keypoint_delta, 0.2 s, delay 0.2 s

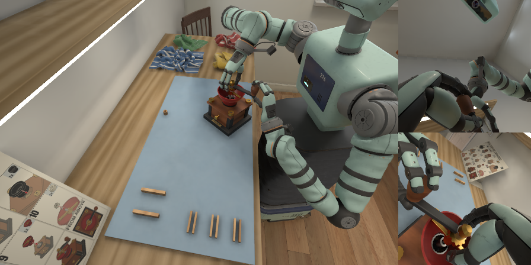R 117 415 587, 0 100 0, -77 0 -64, 42, tips 12 11 104, 20 66 105, 5 67 105. L 188 392 527, -38 8 92, 7 100 -6, 34, tips 13 -13 105, 20 -58 105, 5 -63 106. Camera 594, 0 76 66, 100 0 0

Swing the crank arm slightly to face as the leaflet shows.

R489500516489500487512500511t501506500i500494500m500495500 L492500498512486505514515503t500488498i500505499m499507498
